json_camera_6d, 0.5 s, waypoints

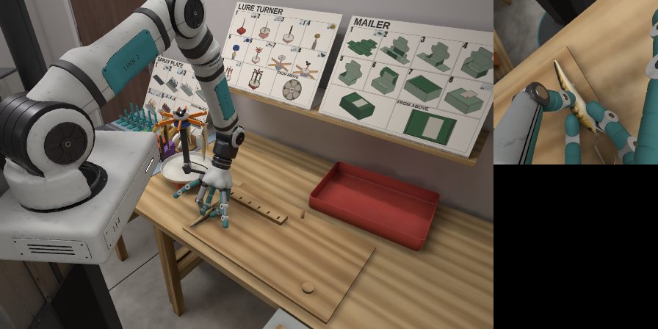R -126 147 1057, -31 94 16, 54 4 84, 21, tips 0 -14 144, 107 -35 134, 15 13 146, -16 14 146, -105 -34 136. Base. Camera 1561, -1 -83 -56
{"arm": {"position": [-0.126, 0.147, 1.057], "rotation": [-0.781, -0.342, 0.522, 0.544, 0.038, 0.838], "gripper": 0.021, "thumb": [0.000, -0.014, 0.144], "index": [0.107, -0.035, 0.134], "middle": [0.015, 0.013, 0.146], "ring": [-0.016, 0.014, 0.146], "little": [-0.105, -0.034, 0.136]}, "base": [0.000, 0.000, 0.000]}

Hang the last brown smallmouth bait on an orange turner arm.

{"arm": {"position": [-0.139, 0.082, 1.024], "rotation": [-0.851, -0.291, 0.437, 0.477, -0.082, 0.875], "gripper": 0.006, "thumb": [0.000, -0.014, 0.144], "index": [0.098, -0.032, 0.141], "middle": [0.008, 0.012, 0.144], "ring": [-0.009, 0.012, 0.145], "little": [-0.098, -0.032, 0.141]}, "base": [0.000, 0.000, 0.000]}
